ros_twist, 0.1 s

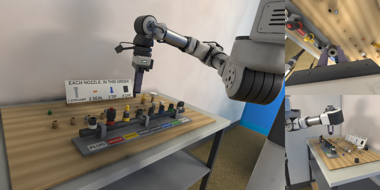R 576 115 160, 1 -1 -100, 90 -43 1, 28. Base. Camera 76 496 312, 74 -61 -28, -60 -79 14

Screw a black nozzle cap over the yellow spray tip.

twist: {linear: {x: -0.146, y: 0.181, z: -0.004}, angular: {x: 0.00, y: 0.02, z: 0.79}}
gripper: {position: 0.021}
cmd_vel: {linear: {x: 0.000, y: 0.000}, angular: {z: 0.00}}
